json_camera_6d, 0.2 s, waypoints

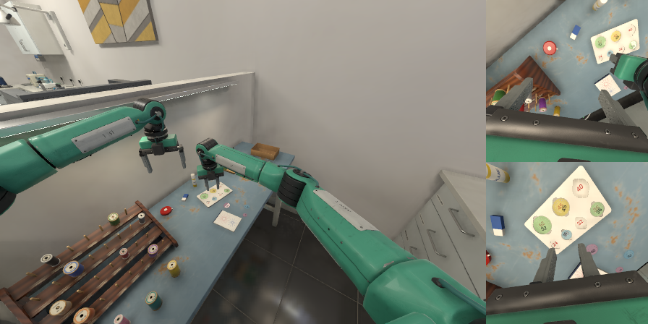R -143 119 771, 0 83 55, 97 -14 21, 36. L -286 19 611, 0 84 55, 97 -13 20, 110. Camera 613, 0 -84 -55
{"right": {"position": [-0.143, 0.119, 0.771], "rotation": [-0.246, -0.537, 0.807, 0.969, -0.137, 0.205], "gripper": 0.036}, "left": {"position": [-0.286, 0.019, 0.611], "rotation": [-0.241, -0.532, 0.812, 0.971, -0.131, 0.202], "gripper": 0.110}}

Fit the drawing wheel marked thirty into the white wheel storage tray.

{"right": {"position": [-0.142, 0.101, 0.751], "rotation": [-0.247, -0.535, 0.808, 0.969, -0.136, 0.205], "gripper": 0.036}, "left": {"position": [-0.286, 0.019, 0.611], "rotation": [-0.241, -0.533, 0.811, 0.971, -0.130, 0.203], "gripper": 0.110}}
